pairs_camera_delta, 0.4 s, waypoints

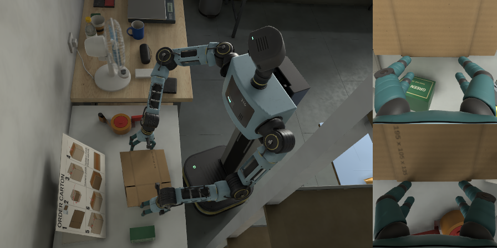R -234 112 1581, -32 59 74, -91 3 -41, 88, tips 19 -52 131, 19 52 131, -19 52 131, -19 -52 131. L -153 396 1417, -35 45 82, 91 -2 41, 88, tips 18 52 131, 19 -52 131, -19 -52 131, -19 52 131. Base. Camera 1489, 10 -51 -85

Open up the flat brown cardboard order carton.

R: position x=-11 y=-19 z=-26 rotation rx=-10.8 ry=-17.0 rz=+0.9 grip=-1 thumb thumb_x=+1 thumb_y=+0 thumb_z=+0 index index_x=+0 index_y=+0 index_z=+0 middle middle_x=+0 middle_y=+0 middle_z=+0 ring ring_x=+0 ring_y=+0 ring_z=+0 | L: position x=+12 y=-26 z=-20 rotation rx=+5.5 ry=-16.4 rz=+11.3 grip=-1 thumb thumb_x=+1 thumb_y=-1 thumb_z=+0 index index_x=+0 index_y=+1 index_z=+0 middle middle_x=+0 middle_y=+0 middle_z=+1 ring ring_x=+0 ring_y=+1 ring_z=+1 | base forward=+0 left=+0 turn_left=+0.0
